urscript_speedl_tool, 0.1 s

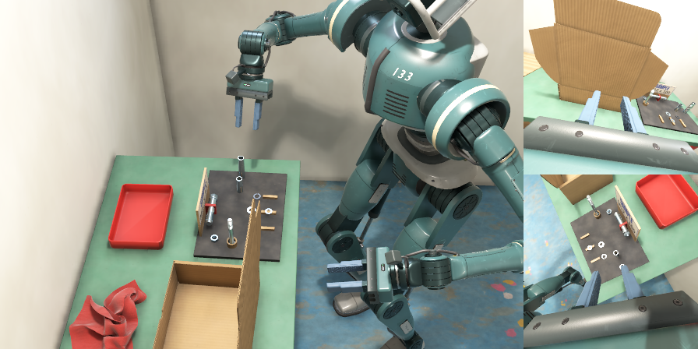R -67 1209 1324, -10 88 -46, -95 6 32, 37. L 121 1203 833, -97 21 8, 9 0 100, 37. Base. Camera 1413, -2 73 69, 100 2 0

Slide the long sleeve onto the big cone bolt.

speedl(in_tool([-0.048, 0.046, 0.185, -0.25, -0.58, 0.18]), a=5) # right
rq_move(169) # right
speedl(in_tool([0.000, 0.000, 0.000, 0.00, 0.00, 0.00]), a=5) # left
rq_move(169) # left
set_base([0.000, 0.000, 0.00])
